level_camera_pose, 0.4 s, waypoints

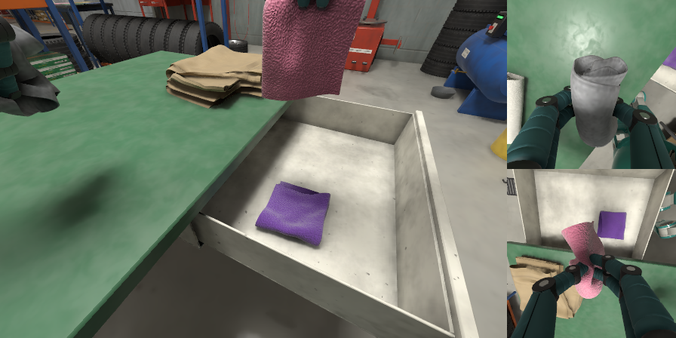R 76 4 326, 4 99 11, -31 12 -94, 1, tips 0 -13 145, 12 5 147, -12 6 147. L -259 63 191, -3 100 0, 100 3 -6, 14, tips 0 20 146, 12 -11 147, -12 -11 147. Base. Head 0 43. Camera 1038, 0 68 73, 100 0 0
R519501332504599511469512406001t500500500i500500500m500500500 L435516298497600500600503494014t500500500i500500500m500500500 B500500500 E500500

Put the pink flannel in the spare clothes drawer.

R519501332504599511469512406000t500524487i500481490m500482490 L435516298497600500600503494000t500497499i500502499m500503499 B504488481
